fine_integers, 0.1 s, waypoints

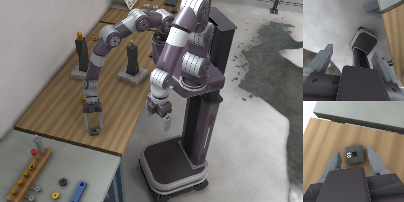R 532 53 40, 15 65 -74, 98 -22 0, 63. L 302 359 322, 1 0 -100, 29 -96 0, 94. Base. Camera 622 1085 1224, -26 -66 -71, -94 35 2
53190,5335,3958,-20108,-16096,-7776,6255,30220,35864,32219,31056,4668,106,9400,0,0,0

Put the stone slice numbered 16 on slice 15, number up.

53570,6434,2029,-20109,-16100,-7782,6255,30226,35804,32236,31089,4581,150,9400,59,72,8
